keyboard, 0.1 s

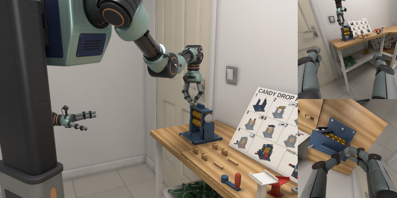R 215 300 1239, 0 100 0, -80 0 60, 10, tips 0 -15 145, 12 13 147, -12 13 147. L -315 408 1245, 100 2 -9, -10 19 -98, 126, tips 0 75 145, 12 -74 147, -12 -74 147. Base. Camera 1339, 0 23 97, 100 2 0

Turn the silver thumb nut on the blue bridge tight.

R> q12 x1
